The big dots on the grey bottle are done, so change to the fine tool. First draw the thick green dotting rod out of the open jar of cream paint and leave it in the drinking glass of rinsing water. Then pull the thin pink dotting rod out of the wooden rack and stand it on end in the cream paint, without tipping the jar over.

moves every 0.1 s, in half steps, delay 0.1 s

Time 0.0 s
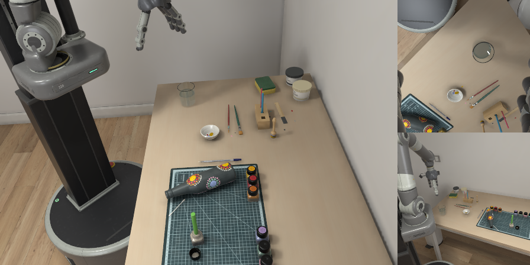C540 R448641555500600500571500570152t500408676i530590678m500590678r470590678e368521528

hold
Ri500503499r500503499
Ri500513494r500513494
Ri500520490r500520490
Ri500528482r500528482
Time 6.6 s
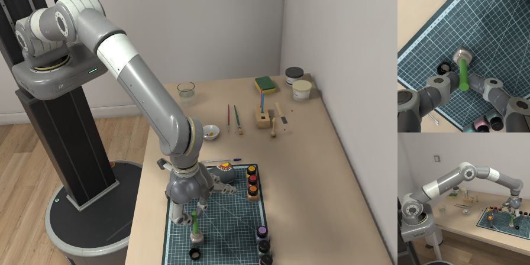C540 R477694392500600500570500571009t500483676i530625657m500515679r470625657e418582459

Rt500507497i500493506m500488495r500493506
R500490500t500507497i500493506r500493506
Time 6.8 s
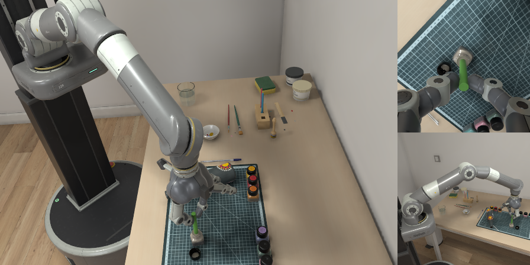C540 R477694392500600500570500571008t500483676i530621660m500514678r470621660e418582459

R500472500t500508497i500492506m500488496r500492506
R500454500i500492506r500492506
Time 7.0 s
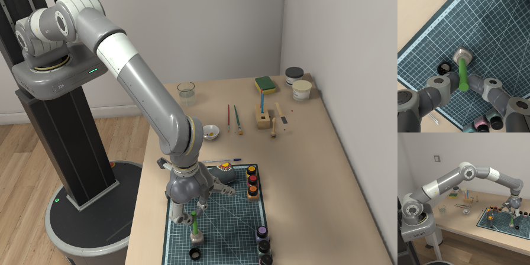C540 R477692392500600500570500571007t500484676i530618663m500514678r470618663e418581459

R498440501i500492506r500492506e497470517
R499428506i500492505m500488495r500492505
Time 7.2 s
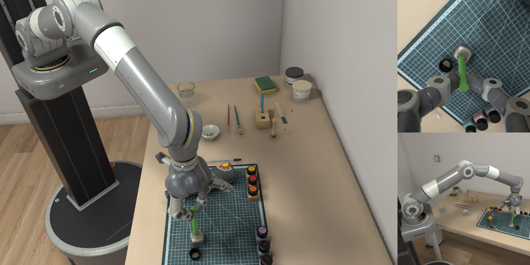C540 R477687392500600500570500571007t500484676i530613666m500514678r470613666e417579460

R499418516500496500500i500492505r500492505
R497422537500492500500
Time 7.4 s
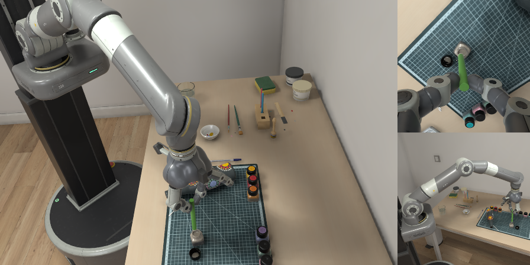C540 R477676394501600500570500572007t500484676i530607671m500514678r470607671e416571464

R494438568501490502500i500493504r500493504
R494460592501488502500
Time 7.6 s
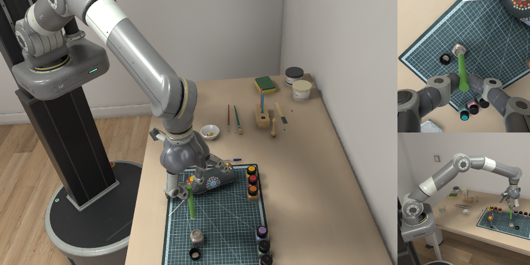C540 R476669401501600500567500574007t500484676i530604672m500514678r470604672e414563469

R495482604501486502500
R495496607501486502500
